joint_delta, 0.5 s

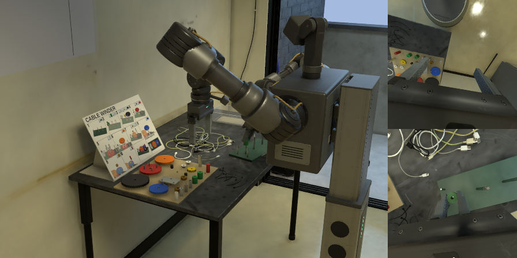R joints 95 69 -119 129 -58 -37 -24, 437 -428 91, 41 -10 -91, -25 -97 -1, 22. L joints 134 27 -111 135 -63 28 -162, 377 173 324, 0 0 -100, 0 100 0, 110. Torso joints 710. Base. Camera -340 1594 925, 44 -83 -34, -89 -46 0

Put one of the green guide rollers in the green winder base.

R450487472461592468441478 L501500500499500501500500 B500500500
